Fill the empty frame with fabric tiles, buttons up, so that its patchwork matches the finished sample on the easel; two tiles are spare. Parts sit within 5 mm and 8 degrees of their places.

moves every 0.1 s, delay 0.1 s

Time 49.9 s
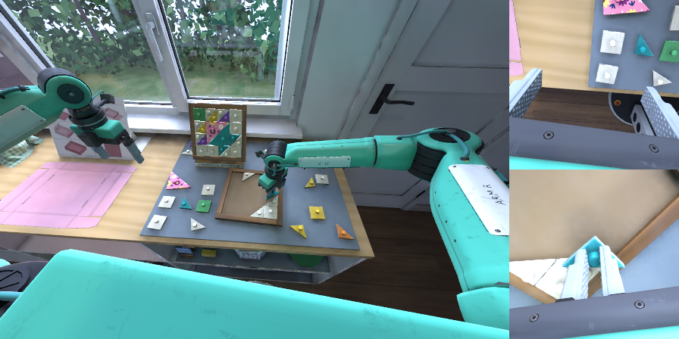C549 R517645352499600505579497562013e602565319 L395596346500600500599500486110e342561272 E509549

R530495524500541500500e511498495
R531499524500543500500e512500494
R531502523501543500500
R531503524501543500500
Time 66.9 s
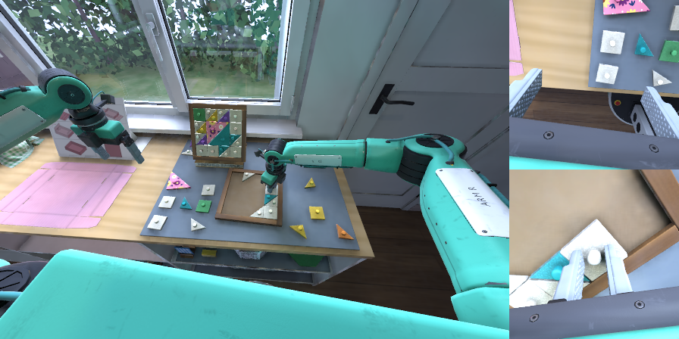C549 R517653359500600501561499579020e597570320 L395597346500600500599500486110e342561272 E509549

R501491499
R502485499500500500508
R510483501
R521484503
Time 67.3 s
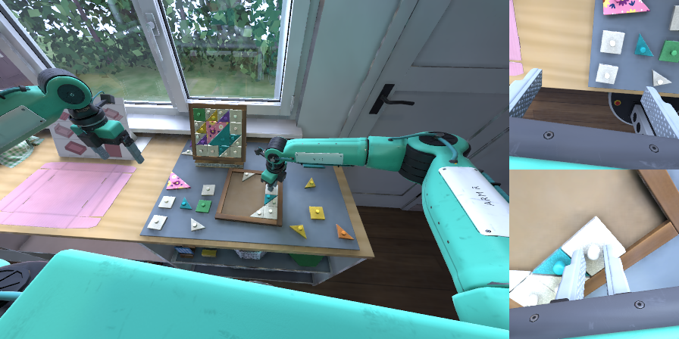C549 R518649359500600501561499579029e599567320 L395596346500600500599500486110e342561272 E509549

R536490506e524490490
R549496508
R556500510500499500500
R559501510
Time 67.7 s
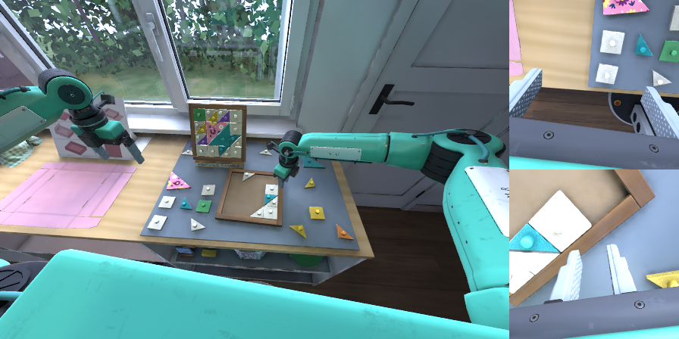C549 R535646362500600501561499579028e612564313 L395597346500600500599500486110e342561272 E509549

R558503510
R553506509500499500500
R541508506
R528507504
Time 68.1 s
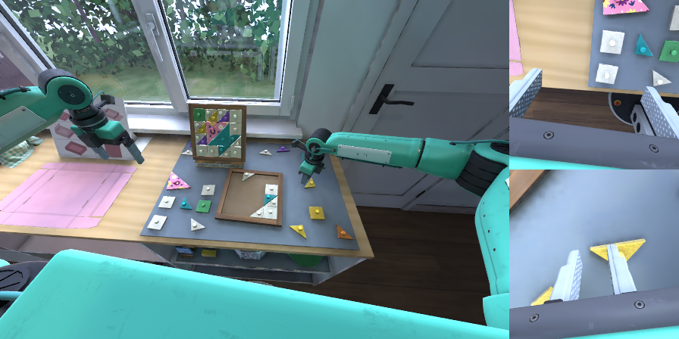C549 R558648367500600501560499580028e624565305 L395597346500600500599500485110e341561272 E509549

R513504502
R504501500
R501499499500500500500
R501499499
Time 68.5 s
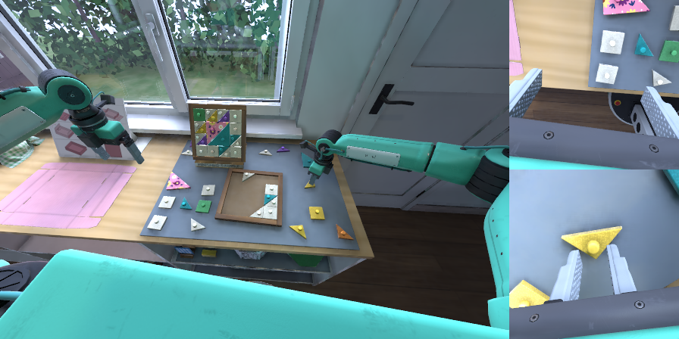C549 R563650368500600501560499580028e625565304 L395597346500600500599500486110e341561272 E509549

R501500499
R500505499
R499510500
R499512500
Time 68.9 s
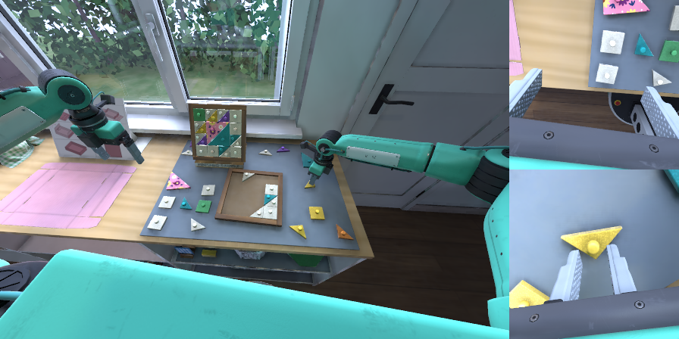C549 R563652368500600501560499580028e624567305 L395597346500600500599500486110e341561272 E509549

R500510499
R501505498
R501501499
hold
